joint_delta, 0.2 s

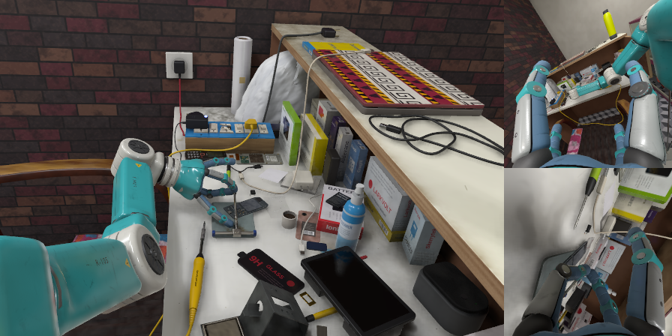R joints 46 21 -7 54 -41 -92 112, 585 -533 45, 8 -91 -40, -41 -39 82, 0, tips 0 -4 121, 75 0 122, 0 6 122, -80 0 119. L joints 37 45 -15 137 -82 46 -86, 335 64 327, 8 -99 -7, -95 -10 30, 126, tips 0 73 123, 73 0 123, 0 -73 123, -73 0 123. Torso joints 363. Camera -131 -443 528, 85 -16 -51, -14 -99 7

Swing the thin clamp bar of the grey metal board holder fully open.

R469497509528501539585500t500522481i500500500m500467467r505500502 L507497494494497501502500 T499
